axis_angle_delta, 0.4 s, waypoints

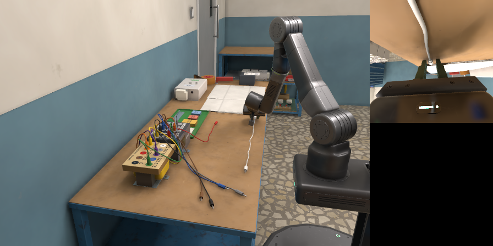R 358 -470 15, 0 -77 -64, 100 0 0, 23. Base. Camera 294 1139 628, 25 -89 -38, -96 -26 -3

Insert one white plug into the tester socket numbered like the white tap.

position: 0.2 0.0 0.8; rotation: 0.44 0.76 -0.48 0.3; gripper: 0.0
base: 0.0 0.0 0.0
